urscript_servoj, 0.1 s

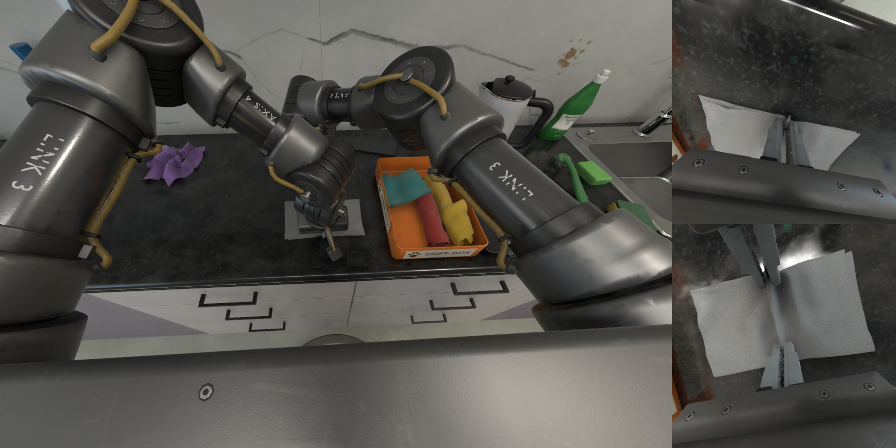R joints 98 -16 -125 51 -72 45 -26, 537 13 16, -29 -1 -96, -3 100 0, 4. L joints 110 -9 -122 116 -60 -11 33, 438 10 17, 30 0 -95, -4 100 -1, 7. Torso joints 688. Base. Head -3 56. Camera 119 -4 522, 56 -3 -83, -5 -100 0
servoj([1.7106, -0.2713, -2.1890, 0.8891, -1.2605, 0.7818, -0.4527]) # right
rq_move(247) # right
servoj([1.9209, -0.1494, -2.1218, 2.0296, -1.0444, -0.1923, 0.5792]) # left
rq_move(238) # left
set_torso([0.688])
set_base([0.000, 0.000, 0.0000])
set_head([-0.0536, 0.9789])

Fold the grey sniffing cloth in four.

servoj([1.7024, -0.2749, -2.1972, 0.8791, -1.2550, 0.7832, -0.4559]) # right
rq_move(253) # right
servoj([1.9199, -0.1491, -2.1225, 2.0265, -1.0441, -0.1920, 0.5762]) # left
rq_move(237) # left
set_base([0.000, 0.000, -0.0001])
